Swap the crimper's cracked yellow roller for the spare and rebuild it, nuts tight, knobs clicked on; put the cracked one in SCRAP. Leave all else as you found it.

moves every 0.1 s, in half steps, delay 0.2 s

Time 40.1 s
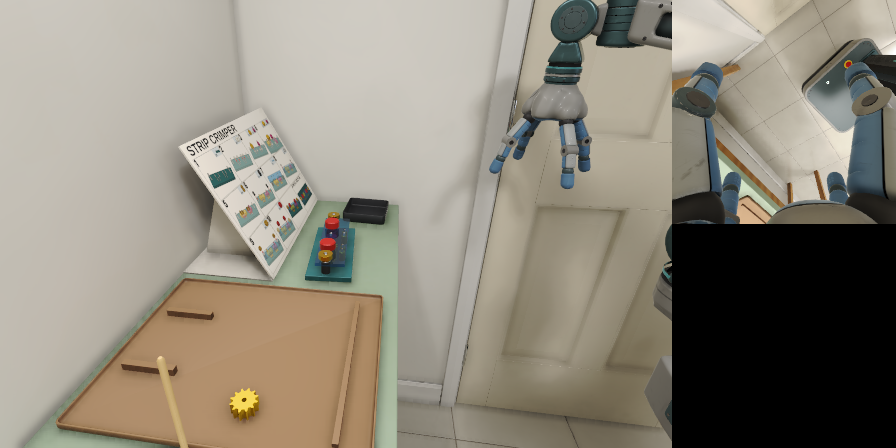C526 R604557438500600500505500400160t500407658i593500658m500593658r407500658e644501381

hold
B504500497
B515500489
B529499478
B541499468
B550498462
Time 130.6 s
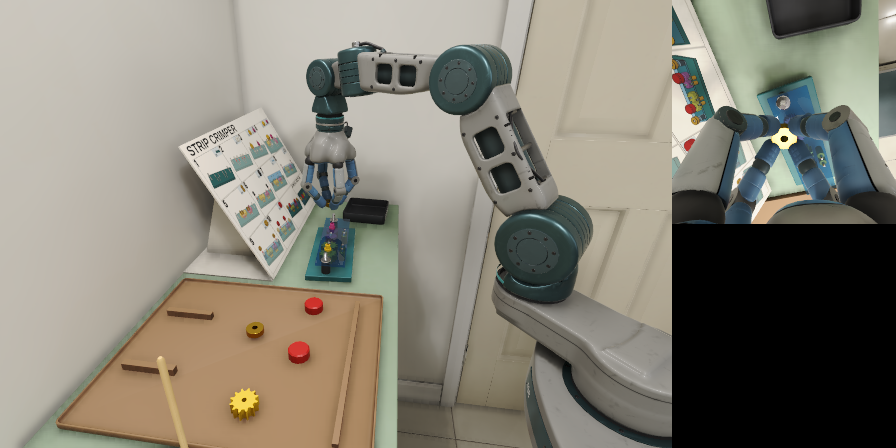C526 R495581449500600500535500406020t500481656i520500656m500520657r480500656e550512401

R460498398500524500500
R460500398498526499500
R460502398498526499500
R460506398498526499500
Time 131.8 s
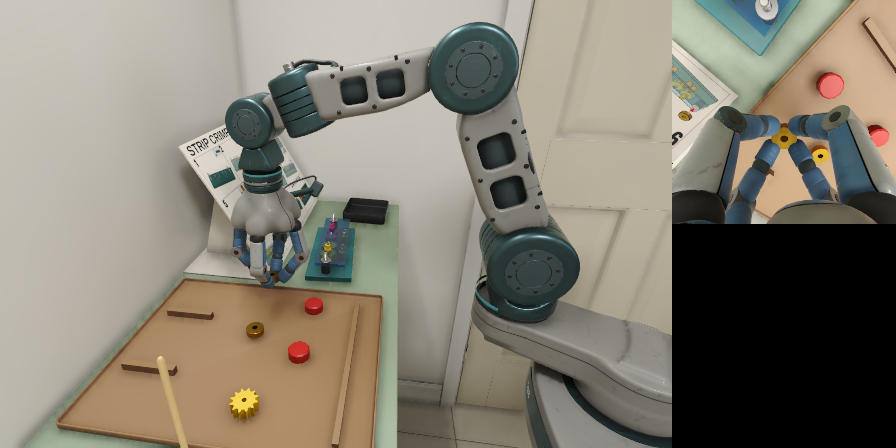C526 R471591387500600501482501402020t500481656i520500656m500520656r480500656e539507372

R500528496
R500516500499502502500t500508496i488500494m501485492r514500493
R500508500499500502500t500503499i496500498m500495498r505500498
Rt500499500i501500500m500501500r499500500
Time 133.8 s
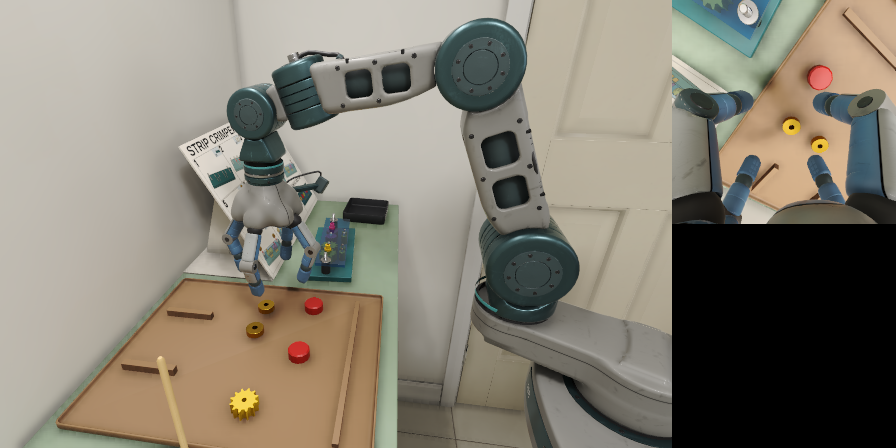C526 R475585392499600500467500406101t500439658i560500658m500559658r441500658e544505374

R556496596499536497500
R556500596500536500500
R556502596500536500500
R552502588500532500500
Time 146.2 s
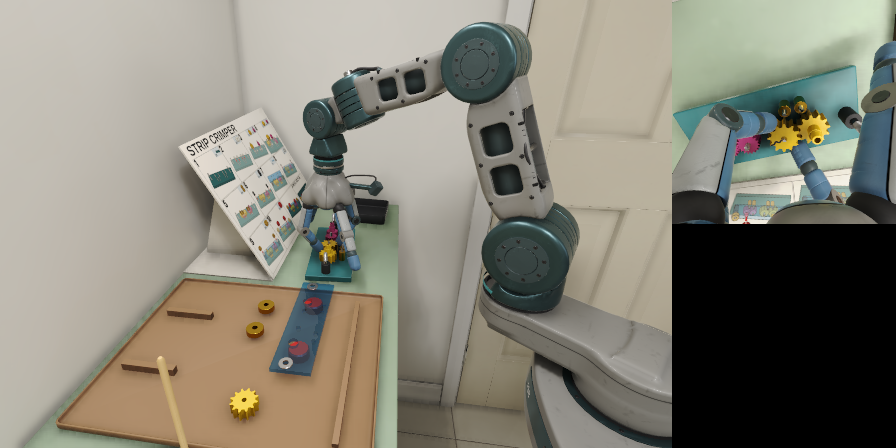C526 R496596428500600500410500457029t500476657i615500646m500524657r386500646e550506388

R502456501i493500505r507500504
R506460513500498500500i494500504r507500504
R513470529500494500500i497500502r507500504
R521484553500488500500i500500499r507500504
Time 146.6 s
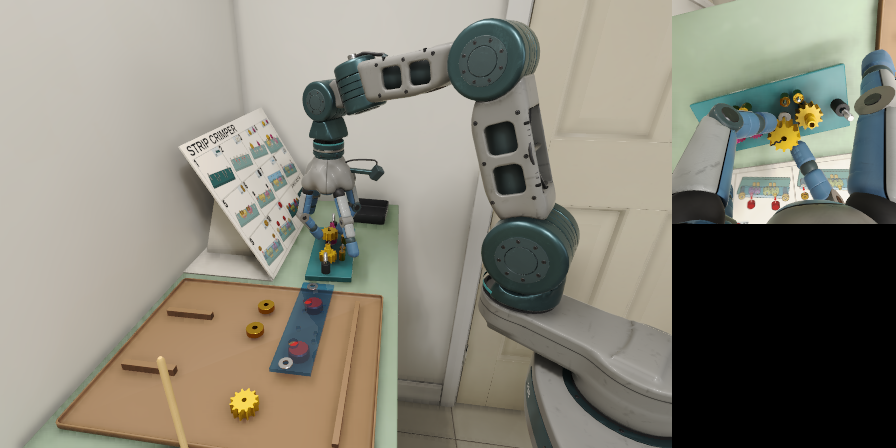C526 R496588429500600500410500457029t500476657i607500652m500524657r394500651e552505386

R529492574500484500500
R538496591500480500500i499500500
R543500599500478500500i495500503
R543500602500478500500i493500504
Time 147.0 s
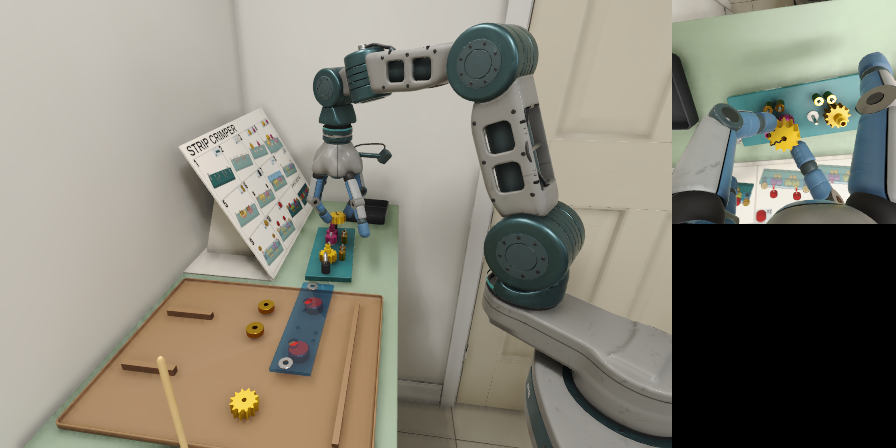C526 R501584441500600500414500448029t500476657i605500652m500524657r401500656e553506391

R543500602500480500500
R543504602500480500500
R543510602502480501500
R540518592502480501500
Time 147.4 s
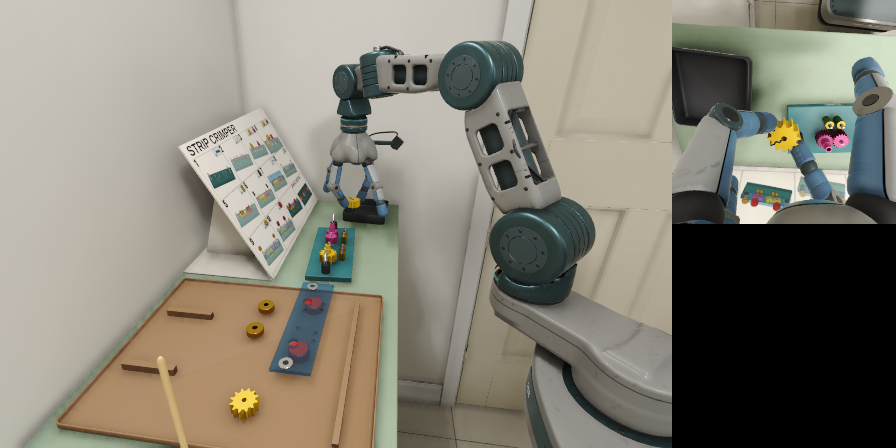C526 R511584463500600499424500435029t500476657i599500655m500524657r402500656e554511405

R533526579502482501500
R524526557503488499500
R514518534503494499500
R505508515
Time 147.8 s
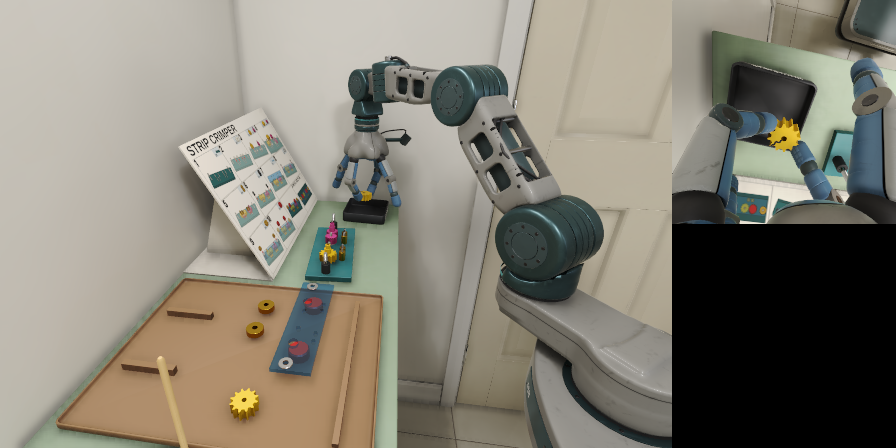C526 R519588481500600499434499425029t500476657i598500656m500524657r402500656e556521419

R500504504502498501500
R499500502
hold
hold
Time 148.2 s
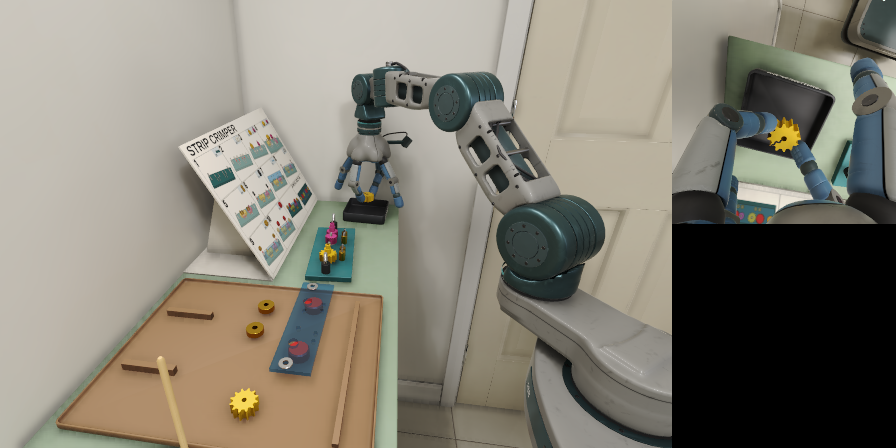C526 R520590485500600500436500424029t500476657i598500656m500524657r402500656e556523422

hold
hold
R498500499
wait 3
R502504501500498500500
R502510504500494500500
R502522504498492499500
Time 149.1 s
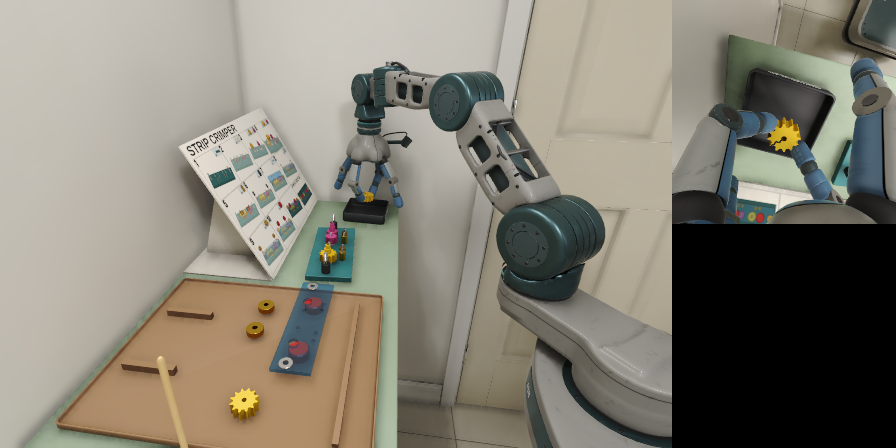C526 R520590485500600500435500424029t500476657i598500656m500524657r402500656e556523422

R502532504
R501538503500498500500
R502536501
R500526500
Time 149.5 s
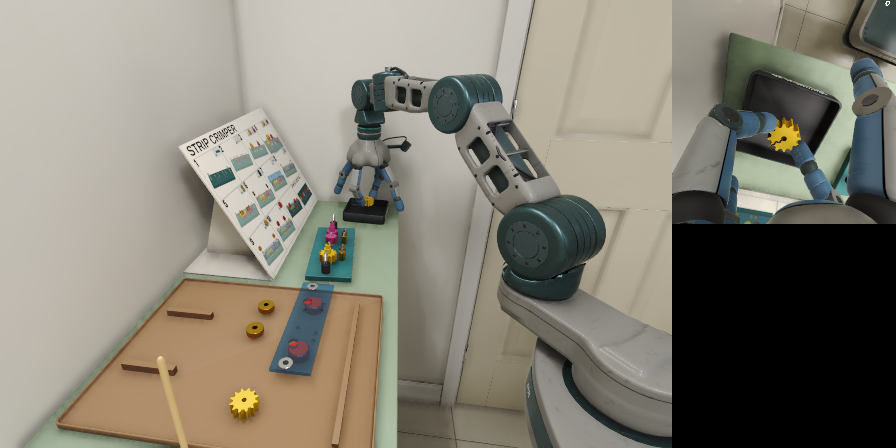C526 R520596486500600500439500421029t500476657i598500656m500524657r402500656e556525423

R500516500500502500500t500506497m500489495
Rt500502499m500496498
R500502500500500500500t500499500m500501500
Rt500497500m500503500
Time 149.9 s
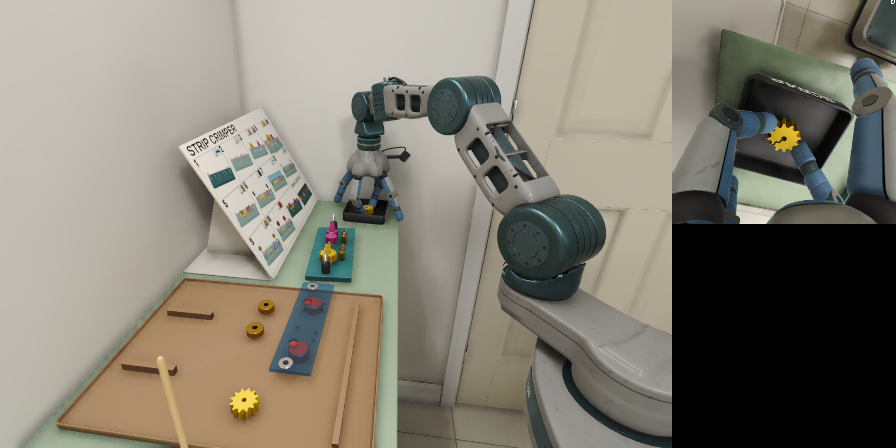C526 R520601486500600500438500421029t500476657i598500656m500524657r402500656e556525424

Rt500495500m500505500
Rt500493500i513500493m500507500r487500493
Rt500496501i515500491m500505500r482500489
Ri515500491r482500488
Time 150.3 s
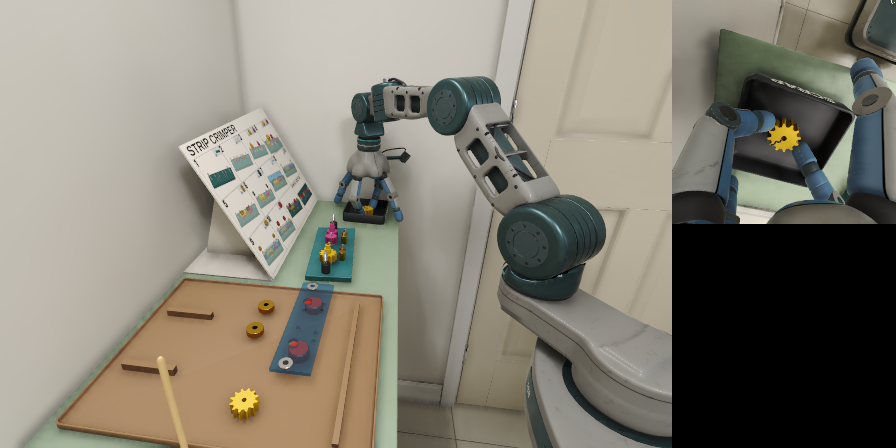C526 R520601486500600500439500421035t500473657i598500656m500527657r402500656e556526424

R501496498i509500494r488500491
R501490498i506500495r490500492
R500480500i506500495r494500495
R500466500i506500495r495500496
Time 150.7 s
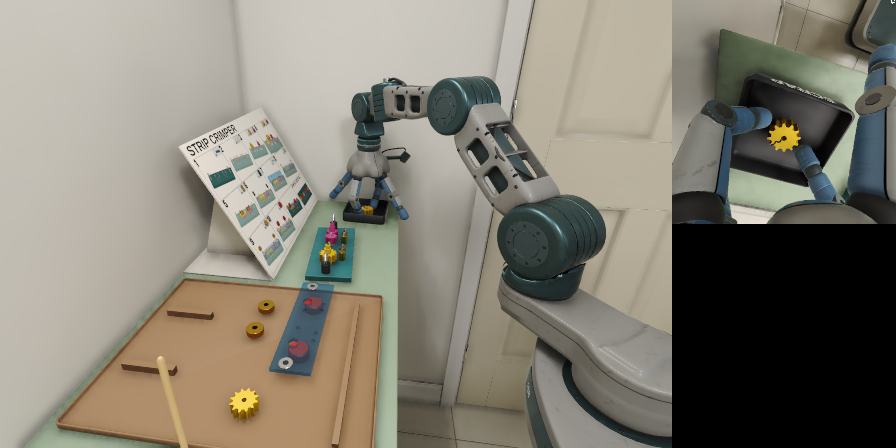C526 R520601486500600500439500421044t500469658i614500647m500532657r383500645e556525424

R499454497500498500500i505500495
R498448492i505500495
R495456478500496500500r499500499
R491468454500492500500
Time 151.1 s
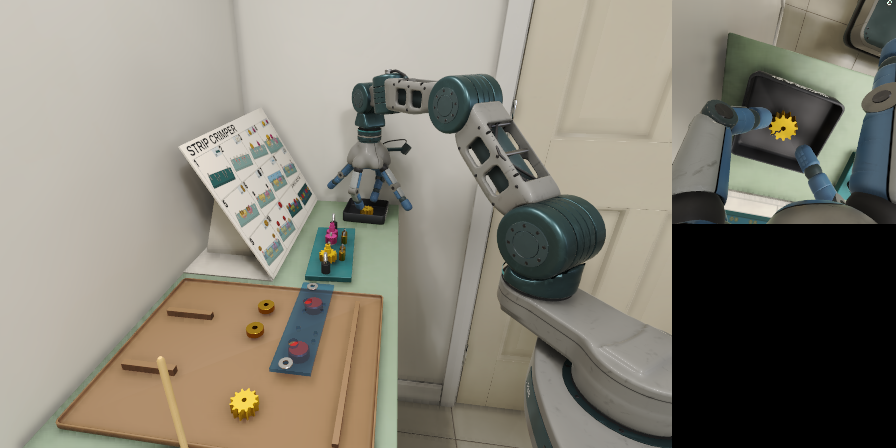C526 R520593485500600500439500421044t500469658i621500641m500532657r377500639e556524422

R485480430500488500500
R481490409500486500500
R477496397498484499500
R477498392498482499500
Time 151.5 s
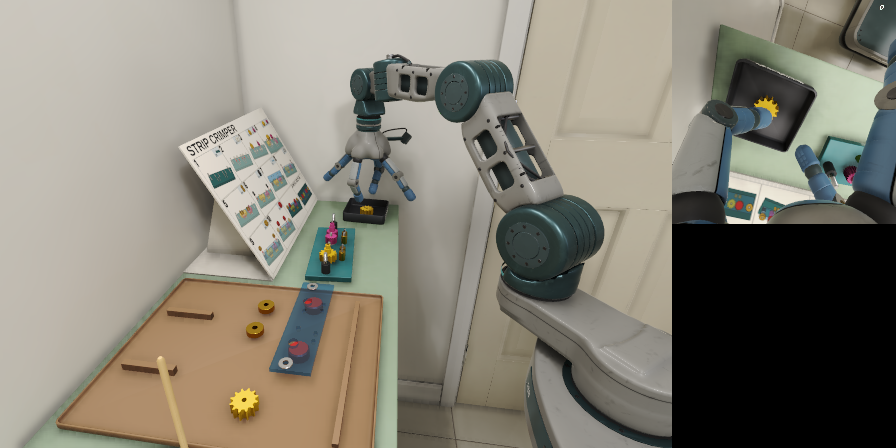C526 R518587474500600501444500417044t500469658i624500638m500532657r376500638e558514412

R474498393498482499500
R474500393498484499500e515472441
R472500393498484499500
R472500393498482499500
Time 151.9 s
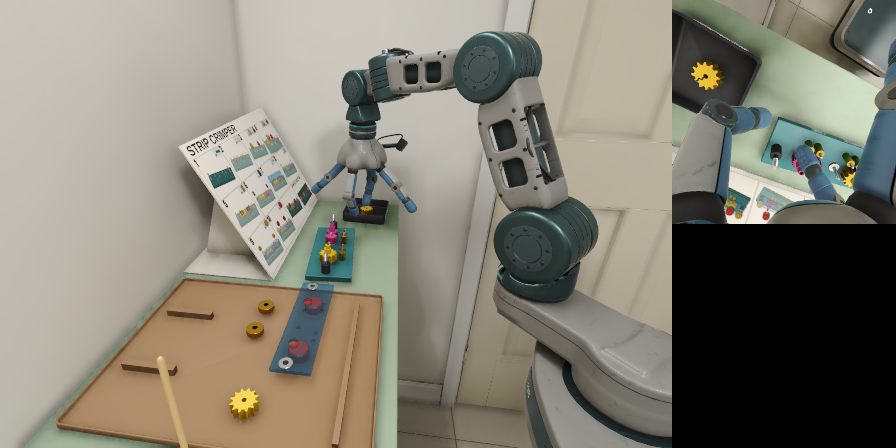C526 R512586451500600501455501411044t500469658i624500638m500532657r376500638e560506397

R470498392498482499500
R469500394498482499500
R468500396497482501500
R468500396497482501500
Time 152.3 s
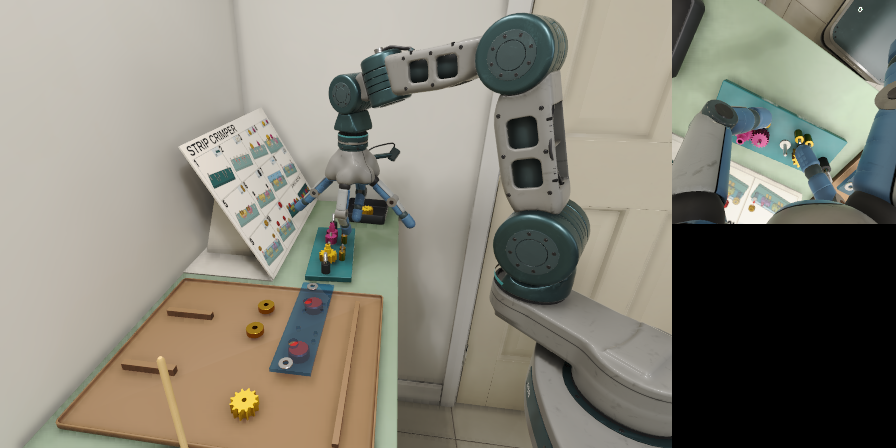C526 R506586429500600501467501406044t500469658i624500638m500532657r376500638e562503385

R468498396500482500500
R466500395500484500500
R463500395498484499500
R463500395498482499500
